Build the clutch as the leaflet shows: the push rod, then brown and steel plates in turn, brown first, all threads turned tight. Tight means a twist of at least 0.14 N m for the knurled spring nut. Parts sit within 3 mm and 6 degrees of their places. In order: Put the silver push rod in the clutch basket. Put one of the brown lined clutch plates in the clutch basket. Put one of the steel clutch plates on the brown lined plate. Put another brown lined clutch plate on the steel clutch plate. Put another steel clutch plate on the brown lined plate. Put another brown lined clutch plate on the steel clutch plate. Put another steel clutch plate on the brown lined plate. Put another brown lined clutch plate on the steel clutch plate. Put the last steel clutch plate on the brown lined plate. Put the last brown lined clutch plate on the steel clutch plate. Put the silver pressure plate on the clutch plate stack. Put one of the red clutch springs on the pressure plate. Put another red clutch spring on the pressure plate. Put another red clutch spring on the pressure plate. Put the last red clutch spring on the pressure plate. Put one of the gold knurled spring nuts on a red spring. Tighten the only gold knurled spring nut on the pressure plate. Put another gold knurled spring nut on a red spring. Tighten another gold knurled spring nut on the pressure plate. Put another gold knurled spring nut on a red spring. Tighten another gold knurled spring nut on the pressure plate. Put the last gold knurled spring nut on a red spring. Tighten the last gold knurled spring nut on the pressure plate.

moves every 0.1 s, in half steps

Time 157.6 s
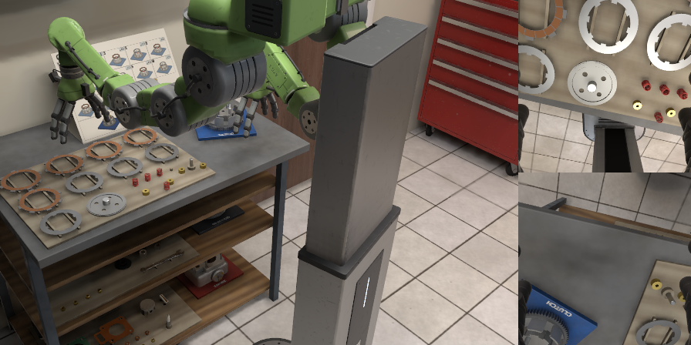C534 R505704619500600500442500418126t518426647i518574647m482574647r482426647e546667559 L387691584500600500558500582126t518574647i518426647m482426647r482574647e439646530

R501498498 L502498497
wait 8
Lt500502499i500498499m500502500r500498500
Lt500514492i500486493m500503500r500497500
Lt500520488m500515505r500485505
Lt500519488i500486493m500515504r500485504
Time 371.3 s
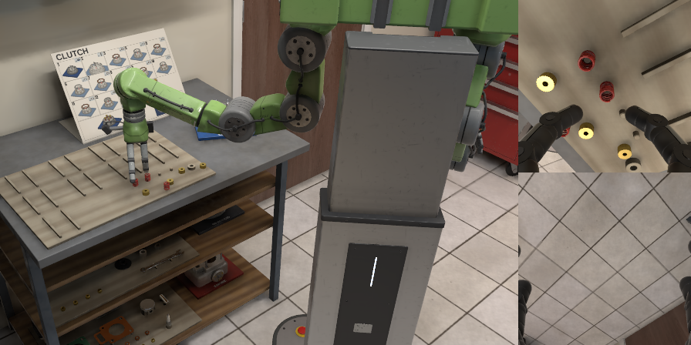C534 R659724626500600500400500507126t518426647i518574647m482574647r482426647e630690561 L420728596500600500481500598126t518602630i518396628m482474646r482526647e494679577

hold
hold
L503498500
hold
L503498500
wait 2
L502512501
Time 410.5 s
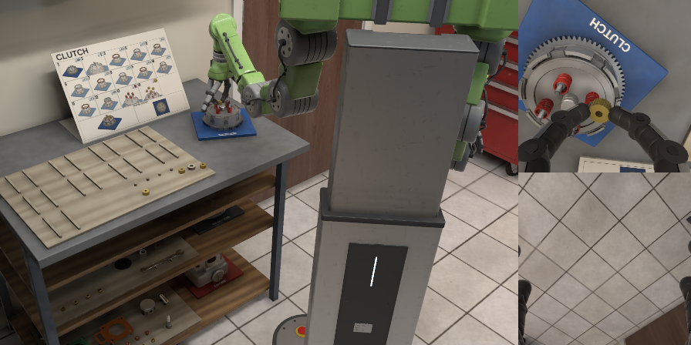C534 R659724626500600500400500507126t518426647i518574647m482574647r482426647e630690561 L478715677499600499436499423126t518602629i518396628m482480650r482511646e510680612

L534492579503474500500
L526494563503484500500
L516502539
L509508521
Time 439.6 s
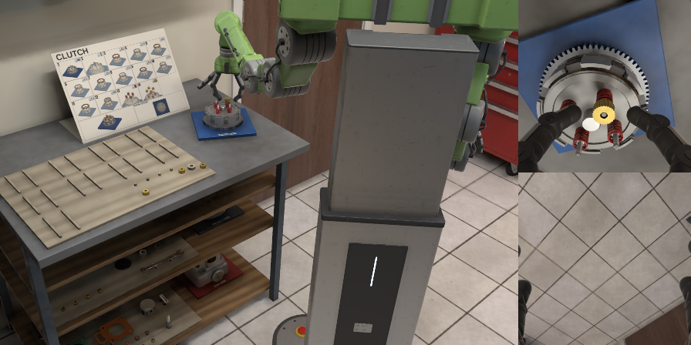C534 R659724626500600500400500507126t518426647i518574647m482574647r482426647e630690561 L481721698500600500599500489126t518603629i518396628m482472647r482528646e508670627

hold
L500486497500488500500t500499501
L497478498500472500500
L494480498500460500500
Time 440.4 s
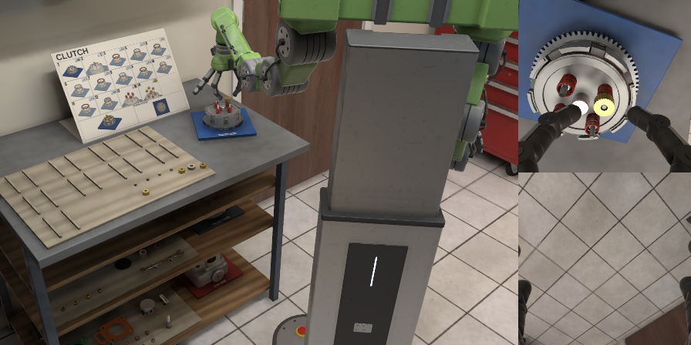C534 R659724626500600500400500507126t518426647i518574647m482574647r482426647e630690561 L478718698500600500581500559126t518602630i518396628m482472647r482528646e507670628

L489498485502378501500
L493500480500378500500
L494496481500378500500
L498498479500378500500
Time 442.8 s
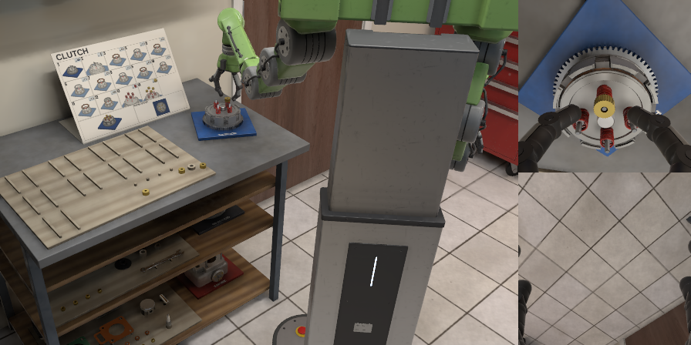C534 R659724626500600500400500507126t518426647i518574647m482574647r482426647e630690561 L483719698500600500583500445126t518602630i518396628m482472647r482528646e509675628

L498514499
L502510497
hold
L501498498500500500500
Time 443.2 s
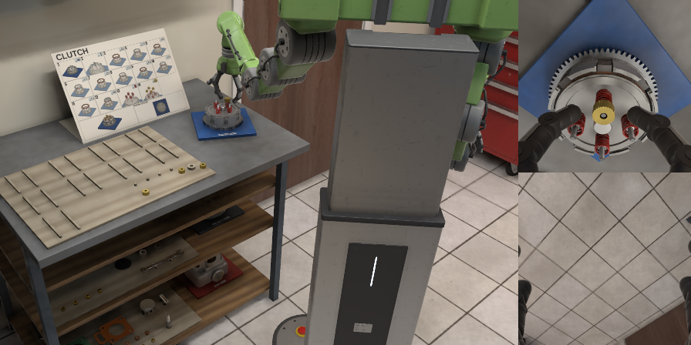C534 R659724626500600500400500507126t518426647i518574647m482574647r482426647e630690561 L483721698500600500585500447126t518602630i518396628m482472647r482528646e509676627

hold
hold
Lm500508500r500492500
Lm500508501r500493501
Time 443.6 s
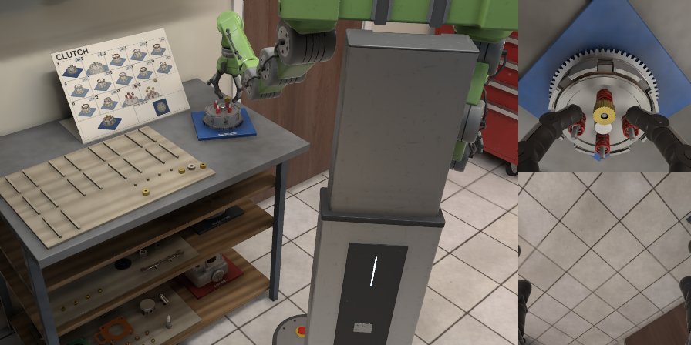C534 R659724626500600500400500507126t518426647i518574647m482574647r482426647e630690561 L483721698500600500585500448126t518602630i518396628m482475647r482525647e509676627

Lm500508501r500493501
Lm500509500r500492501
Lm500508499r500491500
Lr500493499
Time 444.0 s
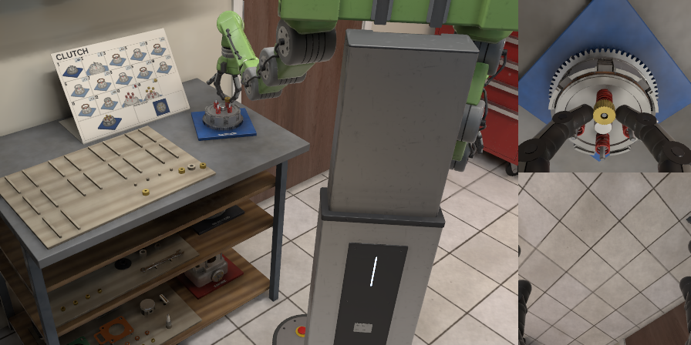C534 R659724626500600500400500507126t518426647i518574647m482574647r482426647e630690561 L483721698500600500585500448126t518602630i518396628m482484647r482517648e509676627

Lm500505499
Lm500507498r500493498
Lm500509497r500491497
Lt500501499m500512496r500488496
Lm500513495r500487495
Lr500487495
L502498497500506500500m500513495
L505498494500534500500
L508498489500566500500
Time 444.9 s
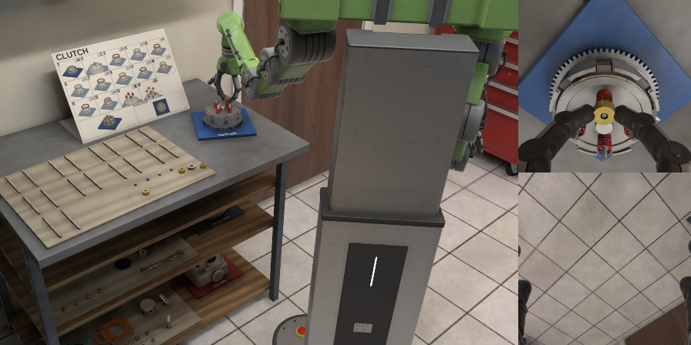C534 R659724626500600500400500507126t518426647i518574647m482574647r482426647e630690561 L483721698500600500583500444126t518602629i518396628m482485647r482515647e509676627

L511498485500596500500
L510498483500614500500
L507498480500620500500
L504498478500622500500
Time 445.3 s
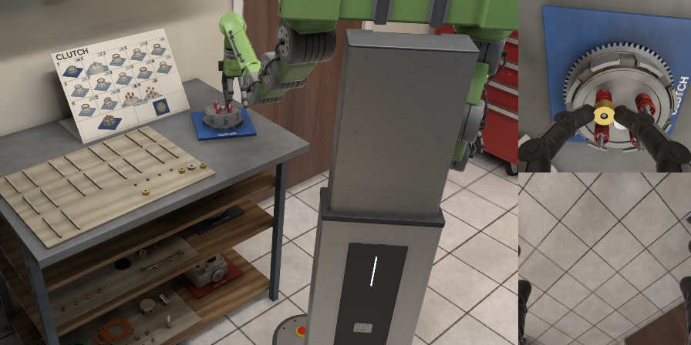C534 R659724626500600500400500507126t518426647i518574647m482574647r482426647e630690561 L485721695500600500528500404126t518602629i518396628m482485647r482515647e510679625

L498498479499622502500
L495498479499622502500
L491498481500622500500
L487498483498622499500
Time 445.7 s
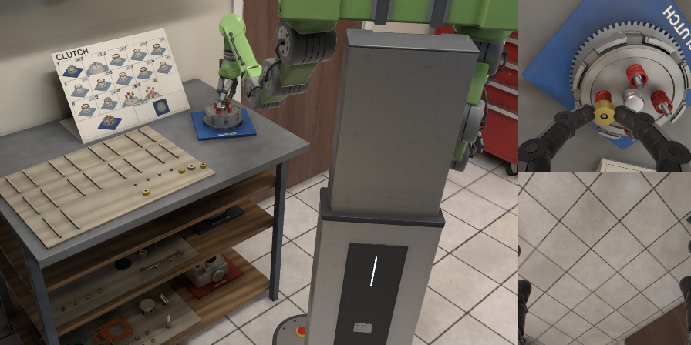C534 R659724626500600500400500507126t518426647i518574647m482574647r482426647e630690561 L484721691500600501436500423126t518602629i518396628m482485647r482515647e510681622

L485498487499622502500
L483498490499622502500
L482498494500622500500
L481498499500622500500
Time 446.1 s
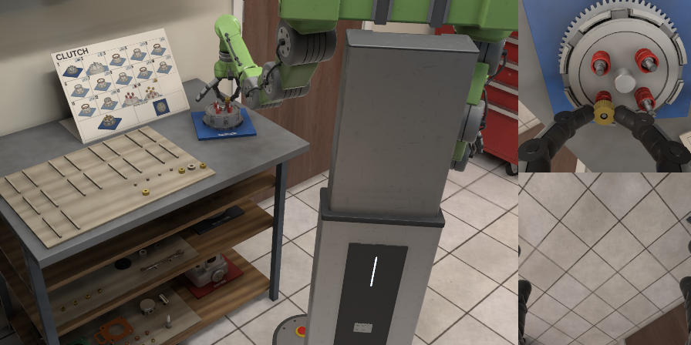C534 R659724626500600500400500507126t518426647i518574647m482574647r482426647e630690561 L481721690500600500400500499126t518602629i518396628m482485647r482515647e509680621

L483498503500622500500
L485498507499622502500
L487498511500622500500
L491498513502622501500
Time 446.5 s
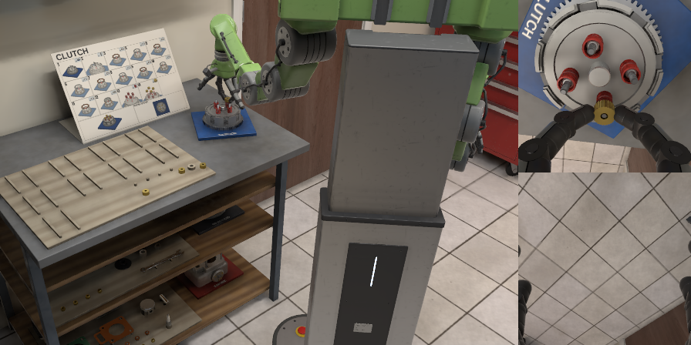C534 R659724626500600500400500507126t518426647i518574647m482574647r482426647e630690561 L477721691500600499435501576126t518602629i518396628m482485647r482515647e507677623

L494498515502622501500
L497498515502622501500
L501496516500622500500
L505498516500622500500
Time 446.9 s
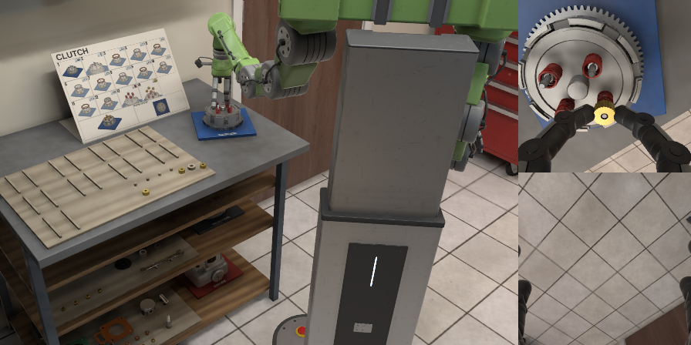C534 R659724626500600500400500507126t518426647i518574647m482574647r482426647e630690561 L476721695500600500515500599126t518602629i518396628m482485647r482515647e506673625

L509498514500622500500
L513496512502622501500
L516496509502622501500
L518498506500620500500
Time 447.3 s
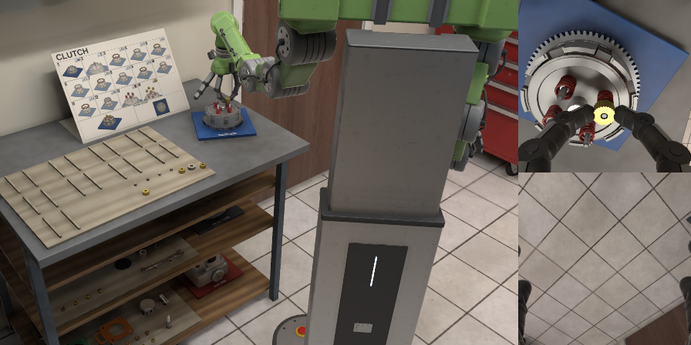C534 R659724626500600500400500507126t518426647i518574647m482574647r482426647e630690561 L478721698499600500586501552126t518602629i518396628m482485647r482515647e507669627

L516498502500608500500
L514498498501588498500
L510496497501552498500
L504498498500520500500
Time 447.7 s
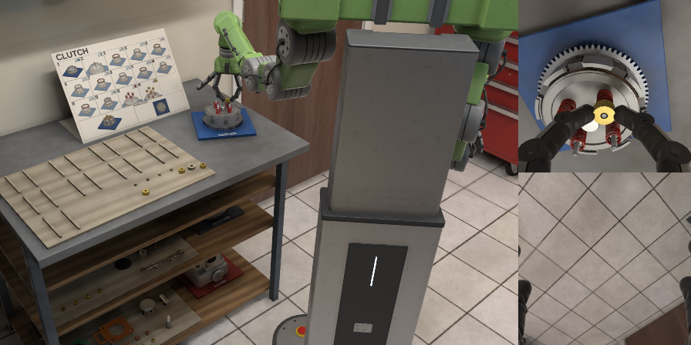C534 R659724626500600500400500507126t518426647i518574647m482574647r482426647e630690561 L481721699500600500600500492126t518602629i518396628m482485647r482515647e508668627

L502498497
Le499526509
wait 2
Lm500492500r500508500
Lm500493499r500506499
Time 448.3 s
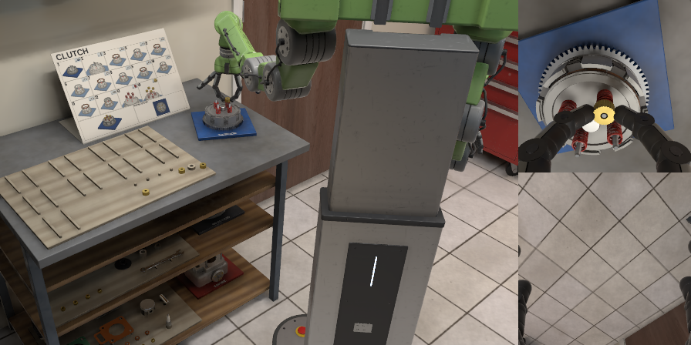C534 R659724626500600500400500507126t518426647i518574647m482574647r482426647e630690561 L481721699499600500600501491126t518602629i518396628m482485647r482515647e509668627

hold
Lm500492500r500508500
Lm500492500r500508500
Lm500494500
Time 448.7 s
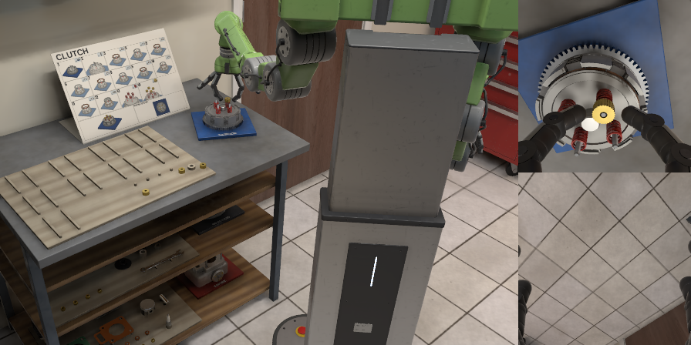C534 R659724626500600500400500507126t518426647i518574647m482574647r482426647e630690561 L481721698500600500600500491126t518602629i518396628m482475647r482525647e509668627

Lm500497500
Lr500501500
hold
Lt500499501
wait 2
L498486499500490500500
